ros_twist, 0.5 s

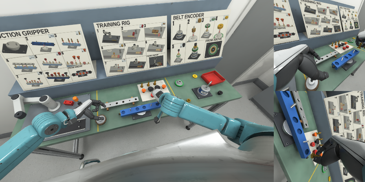R 368 -230 98, 12 -43 -89, 97 26 1, 1, tips 15 35 124, 16 57 126, 7 44 68. L 370 98 112, -15 -65 -74, -98 22 0, 34, tips 15 -13 125, 16 -81 126, 6 -43 74. Base. Head -14 54. Camera 106 -18 616, 56 -14 -81, -25 -97 0

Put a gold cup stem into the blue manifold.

right_twist: {linear: {x: -0.001, y: 0.037, z: -0.017}, angular: {x: -0.45, y: -0.13, z: 0.13}}
right_gripper: {position: 0.000}
right_thumb: {thumb_x: 0.000, thumb_y: 0.000, thumb_z: 0.000}
right_index: {index_x: 0.000, index_y: 0.000, index_z: 0.000}
right_middle: {middle_x: 0.000, middle_y: 0.000, middle_z: 0.000}
left_twist: {linear: {x: 0.000, y: 0.000, z: 0.000}, angular: {x: 0.00, y: 0.00, z: 0.00}}
left_gripper: {position: 0.035}
left_thumb: {thumb_x: 0.000, thumb_y: 0.000, thumb_z: 0.000}
left_index: {index_x: 0.000, index_y: 0.000, index_z: 0.000}
left_middle: {middle_x: 0.000, middle_y: 0.000, middle_z: 0.000}
cmd_vel: {linear: {x: 0.000, y: 0.000}, angular: {z: 0.000}}
head: {pan: 0.00, tilt: 0.00}
